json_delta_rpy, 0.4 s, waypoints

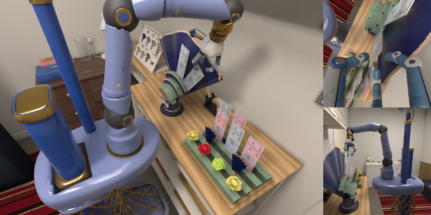R 470 26 390, 3 39 -92, 100 -2 2, 38, tips 0 -28 146, 23 13 146, -24 13 146. Base. Camera -1 -509 754, 34 68 -65, 88 -47 -2

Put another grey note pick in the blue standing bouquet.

{"arm": {"position": {"x": -6.6, "y": -51.2, "z": 13.8}, "rotation": {"roll": 1.4, "pitch": 0.0, "yaw": 0.0}, "grip": 0.28, "thumb": {"thumb_x": 0.0, "thumb_y": 0.6, "thumb_z": -0.4}, "index": {"index_x": 0.5, "index_y": 0.4, "index_z": -0.1}, "middle": {"middle_x": -0.7, "middle_y": 0.2, "middle_z": -0.3}}}
